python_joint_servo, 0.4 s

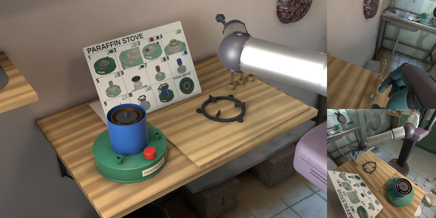R joints -23 90 -73 62 59 35 71, 759 -180 149, 42 2 -91, 6 -100 0, 13, tips 16 28 124, 15 67 125, 6 43 73, -10 40 65, -21 39 59. Torso joints 805. Base. Camera -318 747 868, 73 -40 -56, -51 -86 -4
arm.servo_j([-0.399, 1.572, -1.281, 1.083, 1.031, 0.618, 1.239])
arm.gripper.move(0.013)
arm.move_thumb(0.016, 0.028, 0.124)
arm.move_index(0.015, 0.067, 0.125)
arm.move_middle(0.006, 0.043, 0.073)
arm.move_ring(-0.010, 0.040, 0.065)
arm.move_little(-0.021, 0.039, 0.059)
torso.move(0.805)
base.move(0.000, 0.000, 0.000)

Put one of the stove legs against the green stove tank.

arm.servo_j([-0.358, 1.643, -1.288, 0.981, 1.017, 0.625, 1.329])
arm.gripper.move(0.009)
arm.move_thumb(0.015, 0.030, 0.125)
arm.move_index(0.015, 0.065, 0.125)
arm.move_middle(0.006, 0.043, 0.074)
arm.move_ring(-0.010, 0.040, 0.066)
arm.move_little(-0.021, 0.039, 0.060)
